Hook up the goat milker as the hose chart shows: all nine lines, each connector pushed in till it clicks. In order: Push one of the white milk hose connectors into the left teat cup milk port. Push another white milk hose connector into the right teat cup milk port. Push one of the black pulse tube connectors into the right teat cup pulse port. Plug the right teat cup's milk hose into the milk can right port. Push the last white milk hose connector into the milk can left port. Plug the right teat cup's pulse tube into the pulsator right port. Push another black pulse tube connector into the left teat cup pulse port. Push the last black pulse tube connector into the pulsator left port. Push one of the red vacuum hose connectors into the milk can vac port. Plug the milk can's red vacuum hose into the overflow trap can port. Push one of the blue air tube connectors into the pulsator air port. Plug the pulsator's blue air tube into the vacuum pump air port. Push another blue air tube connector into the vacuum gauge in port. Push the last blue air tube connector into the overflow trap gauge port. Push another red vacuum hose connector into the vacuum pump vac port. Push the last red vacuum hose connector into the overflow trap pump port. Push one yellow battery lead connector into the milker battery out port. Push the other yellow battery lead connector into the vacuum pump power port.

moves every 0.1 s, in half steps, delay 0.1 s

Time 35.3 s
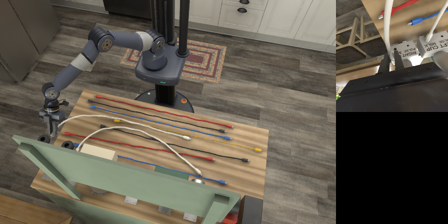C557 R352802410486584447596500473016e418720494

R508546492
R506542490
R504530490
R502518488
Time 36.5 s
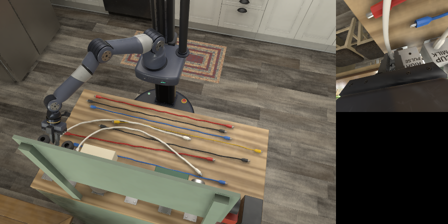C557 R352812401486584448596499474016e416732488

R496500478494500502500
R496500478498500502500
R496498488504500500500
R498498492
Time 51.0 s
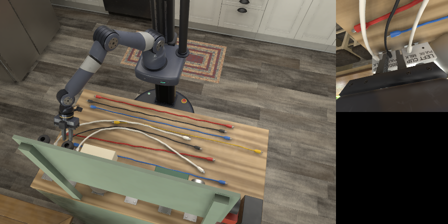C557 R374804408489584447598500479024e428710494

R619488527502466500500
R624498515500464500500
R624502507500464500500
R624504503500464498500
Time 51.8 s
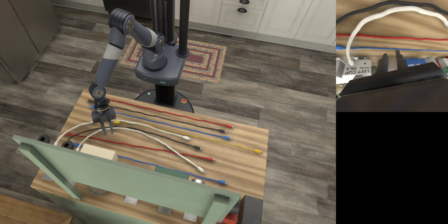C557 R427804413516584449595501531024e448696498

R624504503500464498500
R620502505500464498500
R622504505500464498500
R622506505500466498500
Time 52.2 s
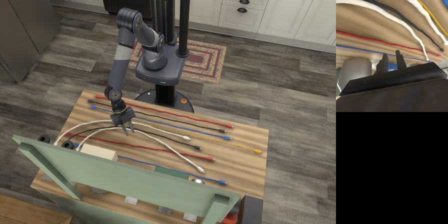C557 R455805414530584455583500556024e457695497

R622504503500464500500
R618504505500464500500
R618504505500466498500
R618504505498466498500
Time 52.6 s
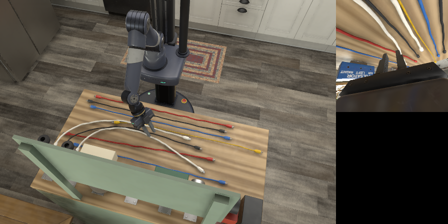C557 R482806415541584465565500576024e466695494

R618506505498466498500
R620510505500464500500
R612512504500468500500
R596512504500474498500
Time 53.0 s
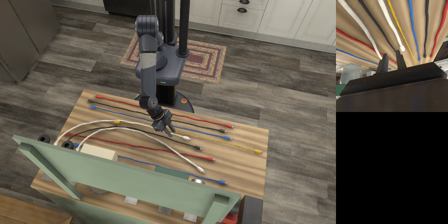C557 R508809415549584477543500590024e477698489

R576510504500480498500
R550508503500488498500
R528504501
R512500502498498500500
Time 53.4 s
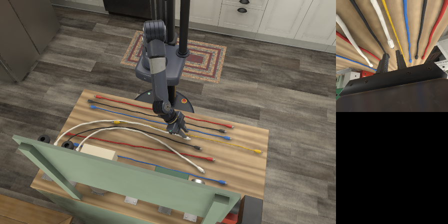C557 R521811416551584482534499594024e482701486

hold
hold
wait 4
R496500502
hold
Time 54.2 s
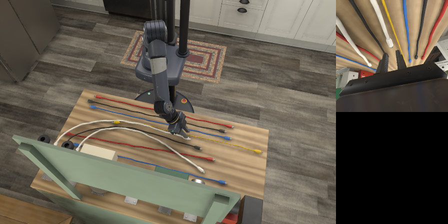C557 R521811416551584482533500594024e483701486

hold
hold
R496514504500502500500
R494530504
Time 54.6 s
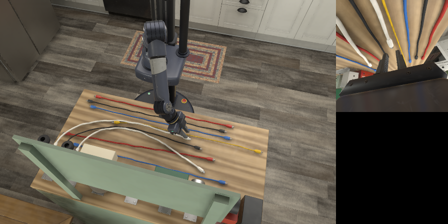C557 R521813416551584481534500594024e483702485

R496538504500502500500
R498540502500504500500
R498530502
R498520502
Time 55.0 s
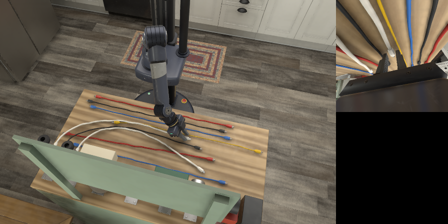C557 R520821416551584481536500593024e483706481

R498508502
R498506502
R498506502500500500500
hold
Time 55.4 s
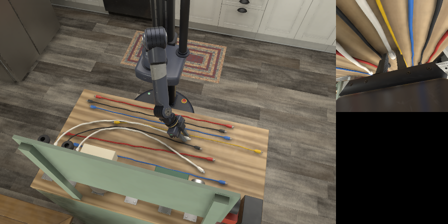C557 R520821416551584481536500593024e483706481

hold
R502504502
R504502502
R504504500
R504506500
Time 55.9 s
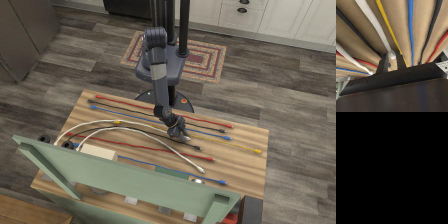C557 R520821416551584481536500593024e483706481

R502506502
hold
hold
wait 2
R500502504500500500477
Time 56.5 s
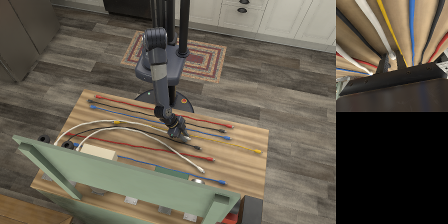C557 R521822416551584481536500593023e483707481

hold
hold
R500502500
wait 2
R498474500
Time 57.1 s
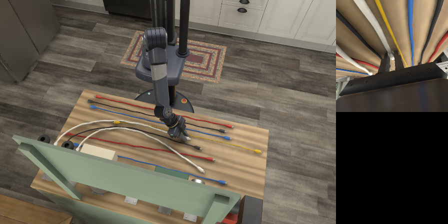C557 R521822416551584481536500593016e484707481

R494444500500504500500
R488408502500512500500
R486384502500522500500
R486374504500528500500
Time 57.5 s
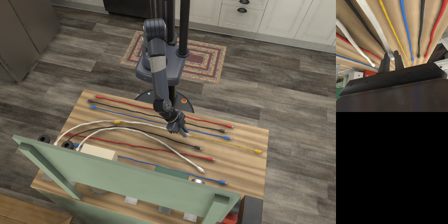C557 R519804416549584476544500590016e482696492

R486372502500530500500
R484372500502530500500
R480376500502530502500
R472378501500530502500
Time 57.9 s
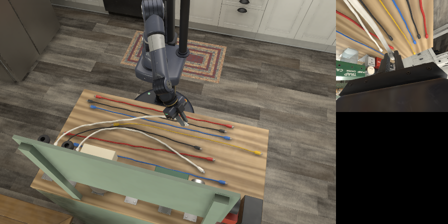C557 R516776415542584466564500577016e480686510

R462380501500530500500
R444390501500530498500
R426396500498532498500
R410414500492530496500
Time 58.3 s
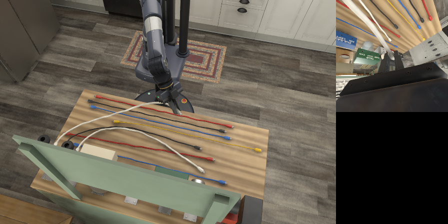C557 R504751415534583456580500560016e477681523

R394430500490532494500
R382450499490532494500
R374468499492532496500
R372486499496532498500
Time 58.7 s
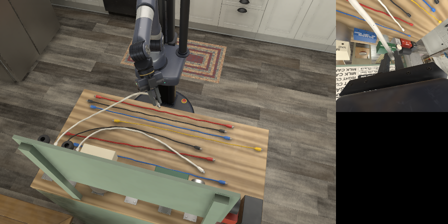C557 R479739415525578443592499540016e473679532

R368496497500532500500
R368504497502532502500
R368512495504532502500
R372520493506532502500
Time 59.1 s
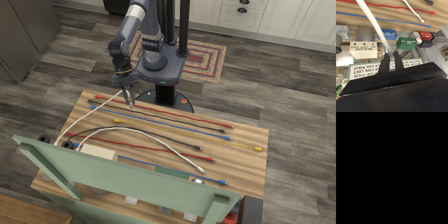C557 R450739414511578439599499517016e469680530

R374532489508532502500
R380548485512532502500
R392566480514532502500
R411588470510532502500
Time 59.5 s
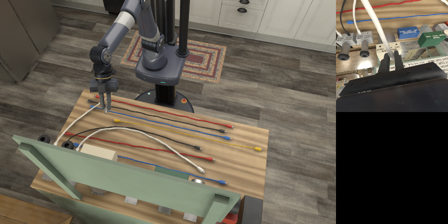C557 R424749411497583445600499493016e461683519

R431598462504530502500
R451580447500522502500
R465550439500516500500
R479526448500508500500
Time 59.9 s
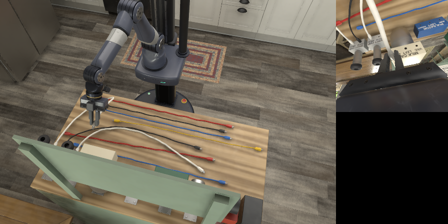C557 R412766399487584448597499475016e454691504

R489510464
R496500482
hold
hold
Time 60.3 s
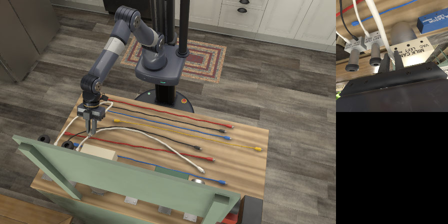C557 R410767394486584448597500474016e453694499

hold
R500498502
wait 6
R502498502
hold
hold
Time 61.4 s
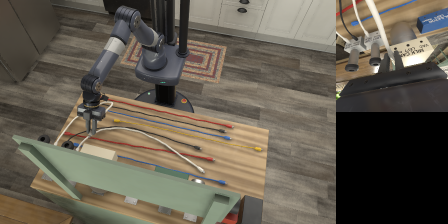C557 R411767394486584448597500474016e453694499

R500498504
hold
R500500502
R502514500
R506528500
R508542496
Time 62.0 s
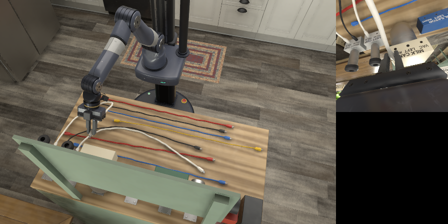C557 R411770394486584448597500474016e453695499

R508546492
R506542490500502500500
R504532488
R502520488
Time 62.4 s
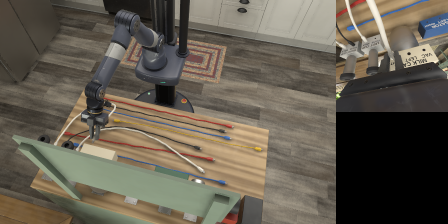C557 R412779392486584448596500474016e452698494

R498508488
R496500488
R496498486
R496498486
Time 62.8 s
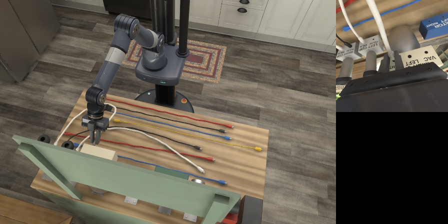C557 R412781388486584448596500474016e451700492

R496498486
R496498486
R496500480
R496500478494498502500
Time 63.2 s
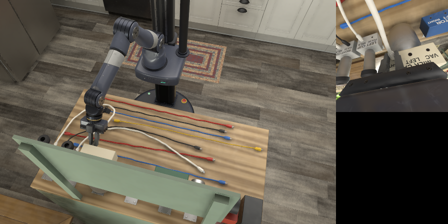C557 R411781385486584448596500473016e450703489

R496500478
R496498478498500500500
R498498488504500498500
R500498492
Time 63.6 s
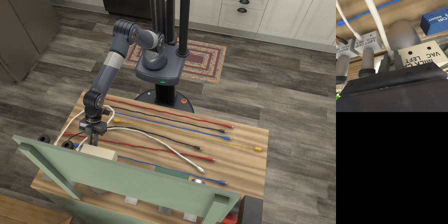C557 R411781384486585449596500473016e450704488

R500498496496500502500
R500500498
hold
R500498498498498500500
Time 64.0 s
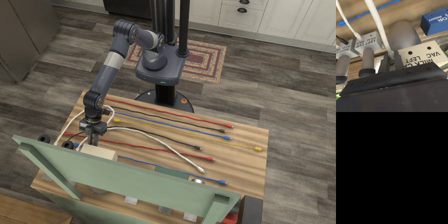C557 R411781384485584448596500473016e450703488

hold
hold
R500498502500500500500
hold
hold
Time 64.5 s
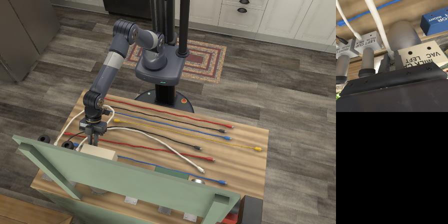C557 R411781384486584448596500474016e450703489

hold
R500498502500500500510
R500498502500500500508
hold
hold
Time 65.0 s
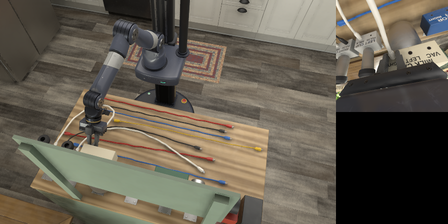C557 R411781384486584448596500474024e450703489

hold
R506484514498500500500
R515466532
R541458551500496500500
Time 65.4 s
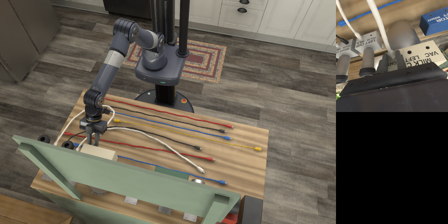C557 R412778387486584447596500474024e452700492

R571462560500490500500
R597484542500480500500
R612510513500470500500
R620530491502466500500
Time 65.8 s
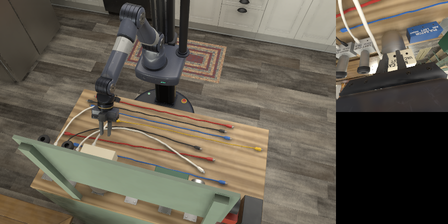C557 R432774395493583445599500488024e460691502

R620536479500466498500
R617540475500466498500
R613540475500466500500
R615540475500464500500
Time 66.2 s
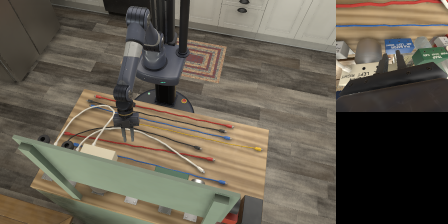C557 R458783390507584446599500513024e466694496

R615538473500466498500
R615538473500466498500
R613538475500466500500
R613538475498466500500
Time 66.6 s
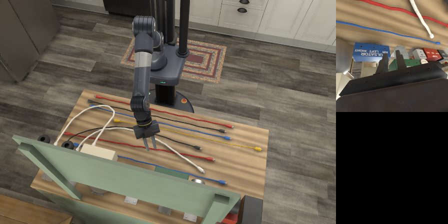C557 R484792384521584450592500539024e473700487

R613538475498466498500
R615538475500466498500
R613538473500466498500
R611538476500468498500
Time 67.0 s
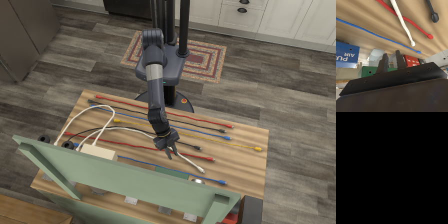C557 R509801378533584457579500561024e482710477

R611538476500468500500
R600532478498470500500
R584528482498476498500
R560518489500484498500
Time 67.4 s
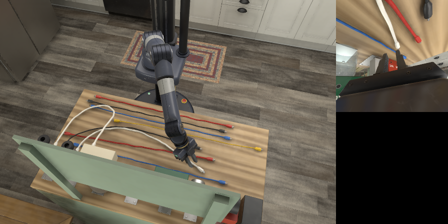C557 R532810373542584465564500577024e491724469

R536510493
R518504498498498500500
R506500500
hold
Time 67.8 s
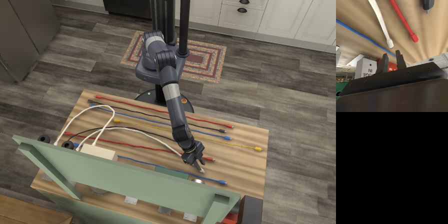C557 R537811372543584467561500579024e494728467

R500498502500500498500
hold
hold
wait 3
R496496502
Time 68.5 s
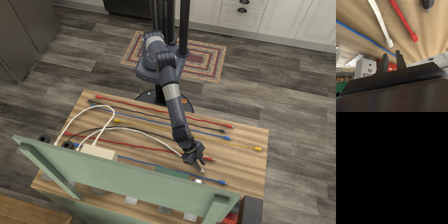C557 R537811372543584467561500579024e493728467

hold
hold
hold
R500514504500502500500
R500530506
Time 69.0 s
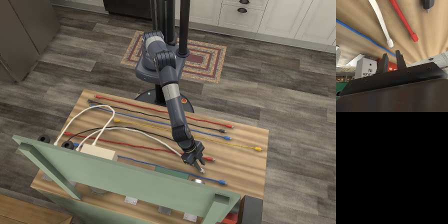C557 R537812372543584466562500579024e493728467

R500540506500502502500
R498540504500502502500
R500530504
R498518502
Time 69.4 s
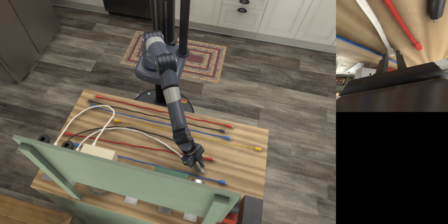C557 R537821372542584466563500578024e494732466

R498508502
R498502502
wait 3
R500498502500500500476
hold
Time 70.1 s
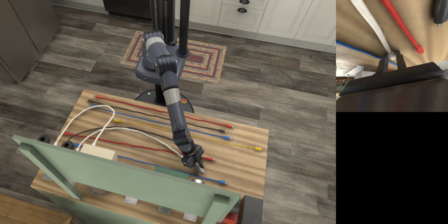C557 R537822372542584466563500578022e494733465

hold
hold
R496484502
R494460504500502500500
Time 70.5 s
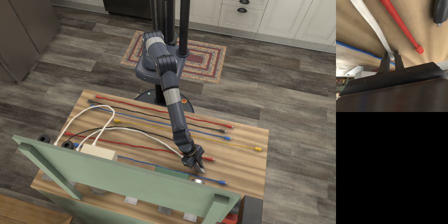C557 R537821372542584466563500578016e494732465

R492428504500506500500
R488396506500512500500
R486378506500518500500
R486376506500520500500
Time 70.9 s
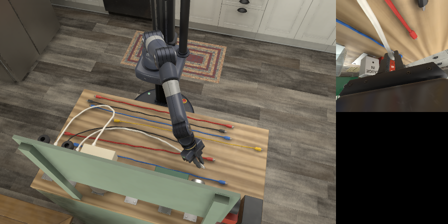C557 R535801373539584463569500572016e493720472

R488378506500520500500
R488380506500520500500
R484376506500520500500
R480378508500520502500
